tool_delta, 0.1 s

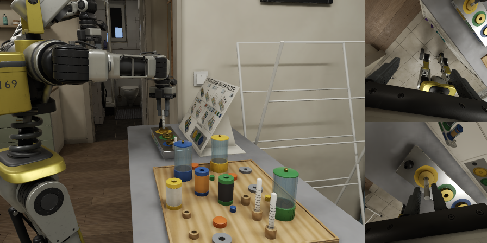R -88 294 1279, 1 100 0, 94 -1 -35, 24. L -380 53 1236, 0 100 0, 71 0 -70, 110. Base. Camera 414, 0 25 97, 100 0 0

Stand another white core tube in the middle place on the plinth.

R500500500500500500500 L500500500
